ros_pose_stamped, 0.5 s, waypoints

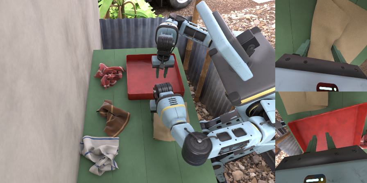R 459 -160 128, 2 1 -100, 100 0 2, 30. L 482 43 18, 0 -1 -100, -100 1 0, 72. Base. Camera 642 735 974, -4 -68 -73, -100 6 0
right_pose: {position: {x: 0.4588, y: -0.1596, z: 0.1281}, orientation: {x: 0.707, y: 0.707, z: 0.010, w: 0.001}}
right_gripper: {position: 0.0300}
left_pose: {position: {x: 0.4823, y: 0.0431, z: 0.0183}, orientation: {x: 0.704, y: -0.710, z: 0.002, w: 0.004}}
left_gripper: {position: 0.0720}
base: {forward: 0.0000, left: 0.0000, turn_left: 0.000}

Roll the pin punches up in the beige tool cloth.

right_pose: {position: {x: 0.4588, y: -0.1596, z: 0.1280}, orientation: {x: 0.707, y: 0.707, z: 0.010, w: 0.001}}
left_pose: {position: {x: 0.4879, y: 0.0430, z: 0.0183}, orientation: {x: 0.704, y: -0.710, z: 0.003, w: 0.004}}
left_gripper: {position: 0.0622}
base: {forward: 0.0001, left: 0.0000, turn_left: 0.000}
